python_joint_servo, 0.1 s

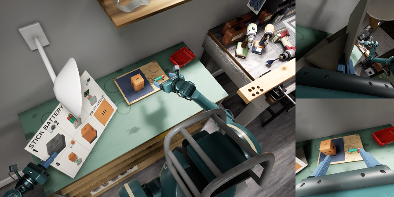R joints 29 29 -22 125 -162 90 31, 529 -199 1030, 79 6 -62, 7 -100 0, 90. L joints -5 53 27 84 -51 85 -45, 422 426 1040, 48 -86 -16, -72 -49 49, 3. Torso joints 420. Base. Camera 27 227 2014, 39 -27 -88, -50 -87 4
right.servo_j([0.511, 0.505, -0.391, 2.178, -2.826, 1.568, 0.540])
right.gripper.move(0.090)
left.servo_j([-0.080, 0.930, 0.478, 1.470, -0.888, 1.479, -0.793])
left.gripper.move(0.003)
torso.move(0.420)
base.move(0.000, 0.000, 0.000)

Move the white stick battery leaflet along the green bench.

right.servo_j([0.686, 0.491, -0.626, 2.070, -2.858, 1.578, 0.722])
left.servo_j([-0.135, 0.890, 0.533, 1.499, -0.922, 1.396, -0.786])
left.gripper.move(0.000)
